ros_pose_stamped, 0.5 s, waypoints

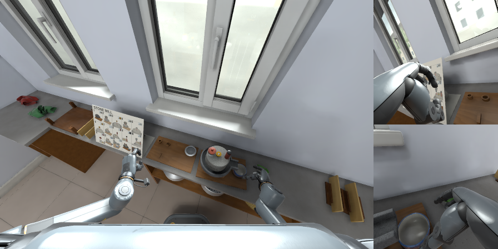R 385 -383 87, 43 32 -84, 51 -86 -6, 64, tips 17 -8 123, 28 100 125, 6 44 74, -13 40 66. L 422 254 211, 57 -9 -81, -78 -37 -51, 13, tips 17 -26 108, 26 -67 109, 6 -44 75, -13 -40 67. Base. Head 0 50. Camera 127 0 848, 64 0 -77, 0 -100 0
right_pose: {position: {x: 0.3853, y: -0.3829, z: 0.0869}, orientation: {x: -0.927, y: -0.248, z: -0.261, w: 0.104}}
right_gripper: {position: 0.0637}
right_thumb: {thumb_x: 0.0170, thumb_y: -0.0080, thumb_z: 0.1234}
right_index: {index_x: 0.0285, index_y: 0.1005, index_z: 0.1250}
right_middle: {middle_x: 0.0056, middle_y: 0.0438, middle_z: 0.0741}
right_ring: {ring_x: -0.0131, ring_y: 0.0401, ring_z: 0.0659}
left_pose: {position: {x: 0.4217, y: 0.2537, z: 0.2109}, orientation: {x: -0.781, y: 0.545, z: -0.274, w: 0.135}}
left_gripper: {position: 0.0129}
left_thumb: {thumb_x: 0.0173, thumb_y: -0.0257, thumb_z: 0.1075}
left_index: {index_x: 0.0258, index_y: -0.0667, index_z: 0.1092}
left_middle: {middle_x: 0.0056, middle_y: -0.0436, middle_z: 0.0747}
left_ring: {ring_x: -0.0131, ring_y: -0.0401, ring_z: 0.0667}
base: {forward: 0.0000, left: 0.0000, turn_left: 0.000}
head: {pan: 0.002, tilt: 0.873}

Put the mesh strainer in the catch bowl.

right_pose: {position: {x: 0.3791, y: -0.3947, z: 0.0959}, orientation: {x: -0.927, y: -0.248, z: -0.262, w: 0.104}}
right_gripper: {position: 0.0635}
right_thumb: {thumb_x: 0.0171, thumb_y: -0.0082, thumb_z: 0.1236}
right_index: {index_x: 0.0282, index_y: 0.1001, index_z: 0.1251}
right_middle: {middle_x: 0.0056, middle_y: 0.0434, middle_z: 0.0744}
right_ring: {ring_x: -0.0133, ring_y: 0.0401, ring_z: 0.0661}
left_pose: {position: {x: 0.4217, y: 0.2540, z: 0.2109}, orientation: {x: -0.781, y: 0.545, z: -0.274, w: 0.135}}
left_gripper: {position: 0.0131}
left_thumb: {thumb_x: 0.0172, thumb_y: -0.0251, thumb_z: 0.1074}
left_index: {index_x: 0.0259, index_y: -0.0667, index_z: 0.1092}
left_middle: {middle_x: 0.0056, middle_y: -0.0438, middle_z: 0.0739}
left_ring: {ring_x: -0.0133, ring_y: -0.0401, ring_z: 0.0660}
head: {pan: 0.005, tilt: 0.872}
